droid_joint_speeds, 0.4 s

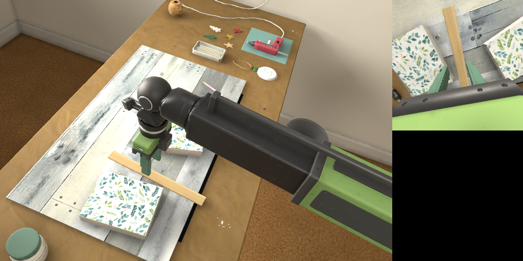R joints -37 214 0 -90 -4, 640 438 77, 0 0 -100, 65 -76 0, 44. Torso joints 573. Camera 187 612 801, 55 -35 -76, -41 -90 13

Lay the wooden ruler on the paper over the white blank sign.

[0.00, -0.001, 0.00, 0.00, 0.00, 0.60, -0.006]
